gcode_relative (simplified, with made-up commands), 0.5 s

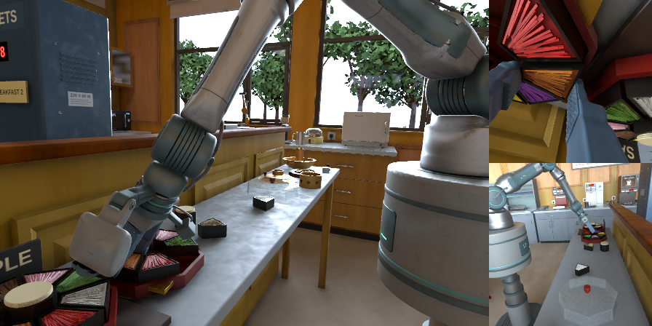R 625 363 52, 53 3 -85, -6 100 0, 57. Base. Camera 264 743 309, 32 -93 -15, -94 -33 3

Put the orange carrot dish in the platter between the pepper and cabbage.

G91 G1 X0.3 Y1.3 Z-1.9 A0.0 B0.0 C0.0 S67.5
